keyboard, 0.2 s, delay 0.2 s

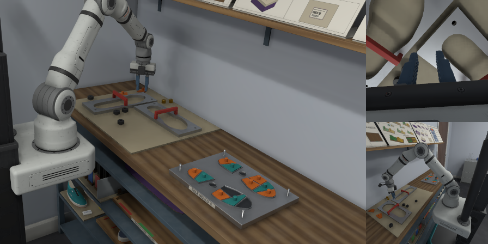R -135 655 1812, 0 100 0, 100 0 -9, 28. Base. Camera 763, 4 41 91, 100 -9 0

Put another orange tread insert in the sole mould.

> a31 f6 w43 e3
